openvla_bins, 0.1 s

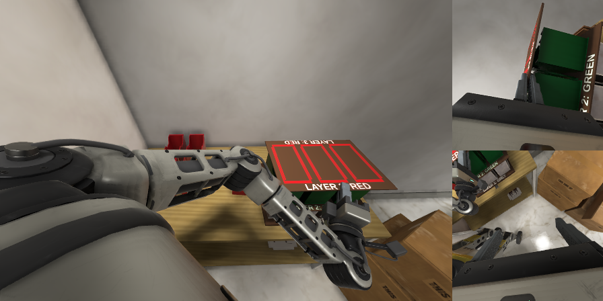R 424 255 64, 11 42 90, 96 20 -21, 110. L 337 109 433, 48 -60 64, -1 73 69, 5. Base. Head 38 43. Camera 635, 0 -73 -68

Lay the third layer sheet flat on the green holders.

128 128 128 128 128 128 255 128 130 130 128 128 128 0 128 128 128 128 128
